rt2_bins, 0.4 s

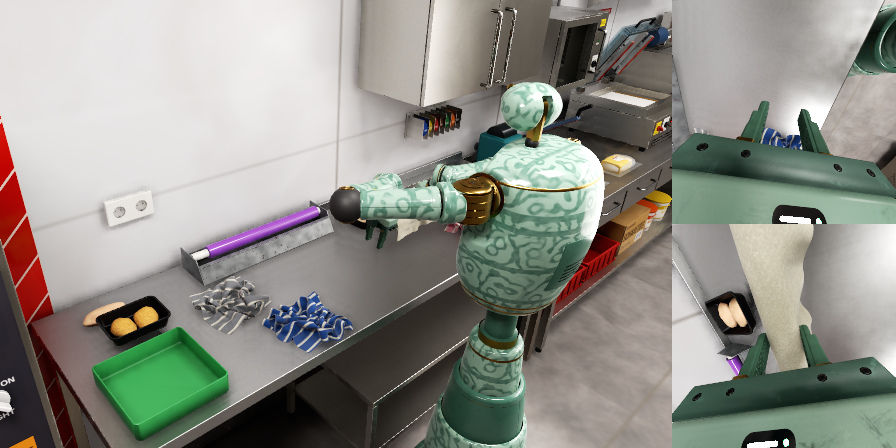R 476 -117 149, 50 0 -87, -87 0 -50, 43. L 372 215 198, 17 -1 -99, -99 -1 -17, 41. Base. Camera -682 1359 1105, 64 -59 -48, -67 -74 3

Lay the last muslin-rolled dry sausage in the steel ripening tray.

0 128 128 128 128 128 128 163 128 128 128 128 128 128 159 129 114 128
